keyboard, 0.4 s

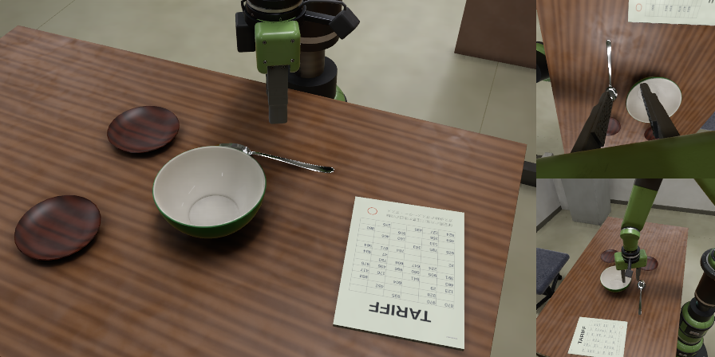R -2 467 590, 0 100 0, 6 0 -100, 46. Camera 1296, -2 71 70, 100 3 0

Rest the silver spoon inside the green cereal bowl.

> d25 f86 w32 e12
